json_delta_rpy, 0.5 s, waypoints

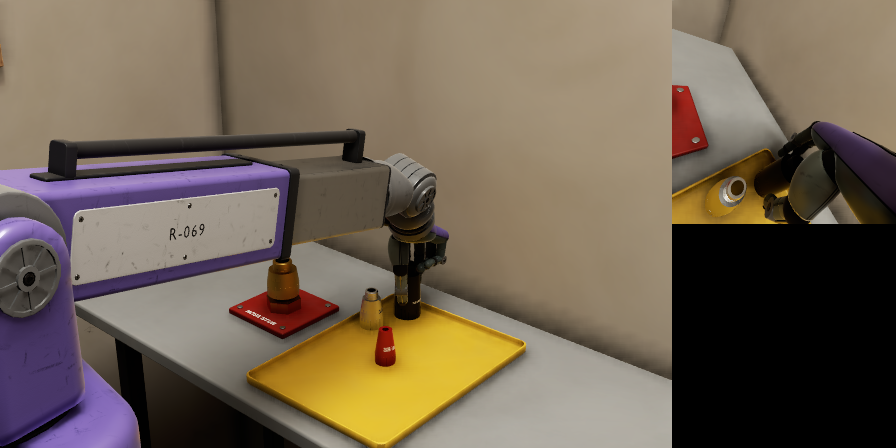R 739 264 851, 0 0 -100, 80 60 0, 50, tips 15 15 122, 24 80 123, 6 80 123, -8 32 78, -18 32 70. Base. Camera -109 -681 1483, 56 73 -39, 79 -61 -1

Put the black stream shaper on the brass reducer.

{"arm": {"position": {"x": 0.7, "y": -0.3, "z": -0.9}, "grip": 0.41, "thumb": {"thumb_x": 0.1, "thumb_y": 4.7, "thumb_z": 0.0}, "index": {"index_x": 0.0, "index_y": -8.2, "index_z": 0.0}, "middle": {"middle_x": 0.0, "middle_y": -7.8, "middle_z": 0.0}, "ring": {"ring_x": -0.1, "ring_y": -0.8, "ring_z": -1.1}, "little": {"little_x": 0.2, "little_y": 0.3, "little_z": -0.6}}, "base": {"forward": 0.1, "left": 0.0, "turn_left": 0.0}}
